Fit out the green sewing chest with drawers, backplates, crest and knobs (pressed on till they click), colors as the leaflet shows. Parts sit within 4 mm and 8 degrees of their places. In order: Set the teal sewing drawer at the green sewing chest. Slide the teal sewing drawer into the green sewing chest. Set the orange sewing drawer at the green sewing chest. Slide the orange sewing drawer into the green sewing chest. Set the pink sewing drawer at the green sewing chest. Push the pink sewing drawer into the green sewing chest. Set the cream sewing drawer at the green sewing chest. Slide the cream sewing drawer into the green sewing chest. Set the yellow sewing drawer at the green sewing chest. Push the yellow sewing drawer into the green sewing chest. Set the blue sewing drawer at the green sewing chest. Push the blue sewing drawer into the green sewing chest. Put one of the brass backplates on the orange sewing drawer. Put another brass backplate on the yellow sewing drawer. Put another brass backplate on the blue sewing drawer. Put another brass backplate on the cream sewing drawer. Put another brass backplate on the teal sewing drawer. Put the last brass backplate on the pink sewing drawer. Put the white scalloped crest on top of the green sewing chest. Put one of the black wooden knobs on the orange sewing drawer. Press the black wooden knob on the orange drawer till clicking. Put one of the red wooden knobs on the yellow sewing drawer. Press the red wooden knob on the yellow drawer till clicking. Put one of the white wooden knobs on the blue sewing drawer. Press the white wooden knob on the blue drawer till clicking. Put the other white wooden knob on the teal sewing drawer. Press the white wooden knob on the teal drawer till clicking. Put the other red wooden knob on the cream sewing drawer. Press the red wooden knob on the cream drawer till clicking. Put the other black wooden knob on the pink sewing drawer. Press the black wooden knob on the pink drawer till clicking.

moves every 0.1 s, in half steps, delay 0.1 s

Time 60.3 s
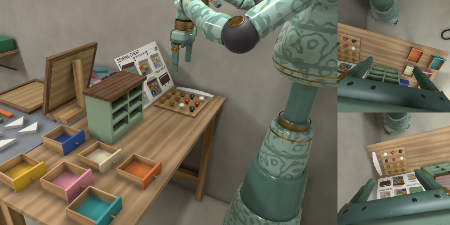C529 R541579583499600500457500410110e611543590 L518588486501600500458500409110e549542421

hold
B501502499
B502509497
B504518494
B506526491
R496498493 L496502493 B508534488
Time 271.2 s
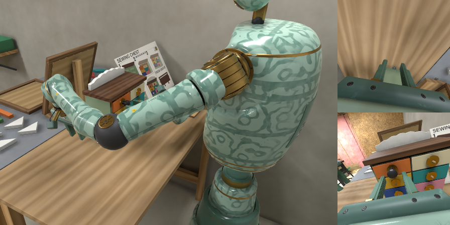C529 R470636499412518544545501589044e565635531 L426648454512597523410501544035e472598392

R559518545481506469500
R560520558479506468500e551516525
R562522565479506468500
R565522570479506468500
R566524574479506468500
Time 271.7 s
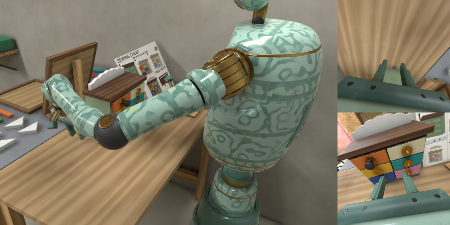C529 R486642512423549541549504587044e580639537 L426648454512597523410501544035e472598392

R568524576481506469500
R567524578481506469500
R569526581479506468500
R570526583479506468500
R571526581479506468500
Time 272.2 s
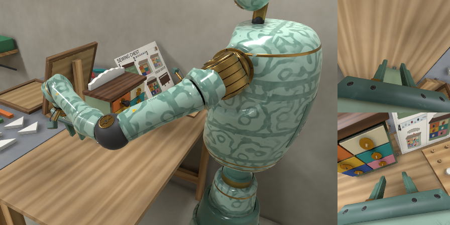C529 R504648532442575532554506584044e595641543 L426649454512597523410501544035e472598392

R571526581480506466500
R571528581480506466500
R572528584480506466500
R573528582479506468500
R573528580481506469500
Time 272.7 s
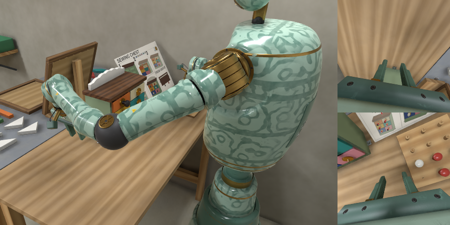C529 R522655554468593518559505580044e604638549 L426649454512597523410501544035e472598392

R573530578481506467500
R572532575480506466500e531456574
R571530573479506468500
R568528568481506470500
R557524553485504476500e520460544
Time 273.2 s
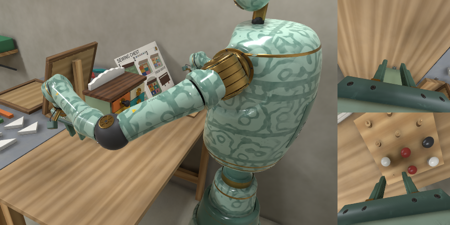C529 R541664573497600500564502577044e613628565 L426649455512597523410501544035e472598392

R541518535490502481500e513464538
R522510520494502490500e506478524
Re502492509
hold
R500498498
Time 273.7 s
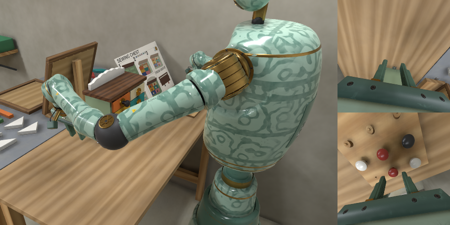C529 R548667580507599493566500575044e615623570 L426648455512597523410501544035e472598392

hold
hold
hold
R500518498
R501534496
R502538499
